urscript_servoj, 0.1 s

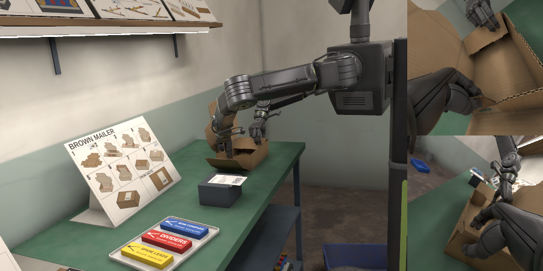R joints 62 40 -81 80 122 -58 -68, 494 -95 63, -15 21 -96, 1 98 21, 35, tips 13 16 104, 19 62 105, 5 66 105, -8 34 52, -18 34 48. L joints 85 39 -115 89 98 -26 -17, 547 113 52, 0 0 -100, -51 86 0, 0, tips 10 -33 104, 20 -40 105, 6 -44 105, -9 -36 47, -18 -35 43. Torso joints 740. Base. Camera -210 1387 517, 55 -80 -24, -83 -54 -9
servoj([1.0890, 0.7029, -1.4204, 1.3920, 2.1218, -1.0065, -1.1861]) # right
rq_move(143) # right
set_thumb([0.013, 0.016, 0.104]) # right
set_index([0.019, 0.062, 0.105]) # right
set_middle([0.005, 0.066, 0.105]) # right
set_ring([-0.008, 0.034, 0.052]) # right
set_little([-0.018, 0.034, 0.048]) # right
servoj([1.4856, 0.6878, -1.9992, 1.5459, 1.7187, -0.4535, -0.3045]) # left
rq_move(255) # left
set_thumb([0.010, -0.033, 0.104]) # left
set_index([0.020, -0.040, 0.105]) # left
set_middle([0.006, -0.044, 0.105]) # left
set_ring([-0.009, -0.036, 0.047]) # left
set_little([-0.018, -0.035, 0.043]) # left
set_torso([0.740])
set_base([0.000, 0.000, 0.0000])

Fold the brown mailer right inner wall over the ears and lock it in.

servoj([1.1271, 0.7289, -1.4823, 1.4818, 2.0029, -0.8874, -1.1001]) # right
rq_move(194) # right
set_thumb([0.012, 0.021, 0.103]) # right
set_index([0.019, 0.061, 0.105]) # right
set_middle([0.005, 0.063, 0.104]) # right
servoj([1.4819, 0.6854, -1.9983, 1.5404, 1.7217, -0.4546, -0.3104]) # left
rq_move(254) # left
set_thumb([0.018, -0.067, 0.085]) # left
set_index([0.015, -0.027, 0.097]) # left
set_middle([0.003, -0.027, 0.093]) # left
set_ring([-0.009, -0.037, 0.047]) # left
set_little([-0.018, -0.034, 0.044]) # left
set_base([0.000, 0.000, 0.0003])
